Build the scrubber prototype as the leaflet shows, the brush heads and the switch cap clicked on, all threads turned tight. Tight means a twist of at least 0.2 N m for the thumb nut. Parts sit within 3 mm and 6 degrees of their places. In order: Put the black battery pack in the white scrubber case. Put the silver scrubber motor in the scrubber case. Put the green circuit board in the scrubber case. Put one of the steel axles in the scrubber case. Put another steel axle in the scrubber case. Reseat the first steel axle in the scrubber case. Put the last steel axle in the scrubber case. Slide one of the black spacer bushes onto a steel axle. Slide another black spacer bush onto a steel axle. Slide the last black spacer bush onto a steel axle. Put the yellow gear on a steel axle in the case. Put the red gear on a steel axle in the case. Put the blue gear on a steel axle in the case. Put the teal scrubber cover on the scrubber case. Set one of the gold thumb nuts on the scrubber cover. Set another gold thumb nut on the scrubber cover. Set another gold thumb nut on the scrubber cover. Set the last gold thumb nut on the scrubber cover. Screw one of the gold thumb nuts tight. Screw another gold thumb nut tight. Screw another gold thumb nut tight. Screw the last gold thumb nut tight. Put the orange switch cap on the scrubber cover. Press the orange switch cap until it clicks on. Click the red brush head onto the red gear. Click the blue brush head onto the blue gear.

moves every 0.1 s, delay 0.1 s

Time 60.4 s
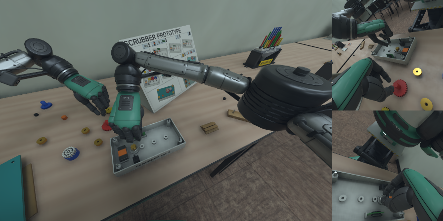C546 R480573294500600494498494400000t515534624i517551626m506543571r490541563l479540557e552530288 L441572319507599493404509526001t515465624i516441625m506457574r490460566l479461559e385534256 E500526

hold
R500501500500500500500
hold
hold
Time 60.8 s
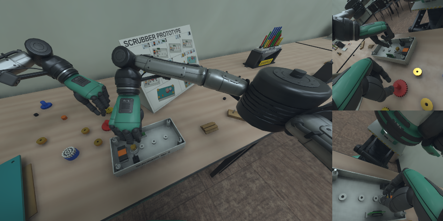C546 R480574294500600494498494400000t515534624i517551626m506543571r490541563l479540557e551531288 L441572319507599493404509526001t515465624i516441625m506457574r490460566l479461559e385534256 E500526

R502507497501500500500
R503514496502500500500
R502514497503500500500
R501510498503500500500
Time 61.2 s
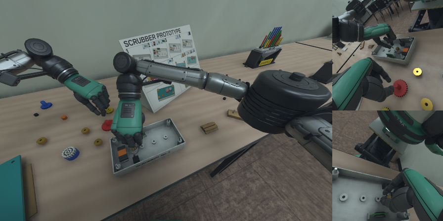C546 R480578293500600496498496400000t515534624i517551626m506543571r490541563l479540557e553533288 L441572319507599493404509526001t515465624i516441625m506457574r490460566l479461559e385534256 E500526

R500506499503500500500
R500503499503500500500
R500501499503500500500
R500501499502500500500
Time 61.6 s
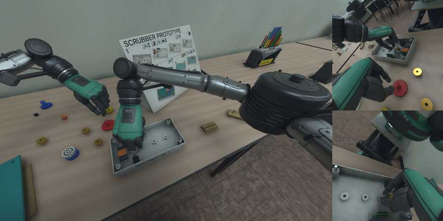C546 R480580293500600500498500400000t515534624i517551626m506543571r490541563l479540557e554533288 L441572319507599493404509526001t515465624i516441625m506457574r490460566l479461559e385534256 E500526

R500500500501500500500
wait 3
R500499499
hold
hold
R500499500
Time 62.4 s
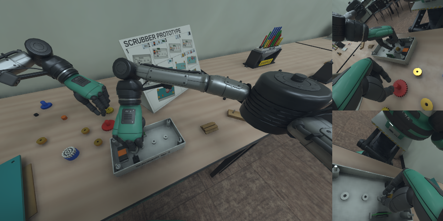C546 R480581293500600502498502400000t515534624i517551626m506543571r490541563l479540557e554533288 L441572319507599493404509526001t515465624i516441625m506457574r490460566l479461559e385534256 E500526

hold
hold
hold
R499500500
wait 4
R501500500
R501501500
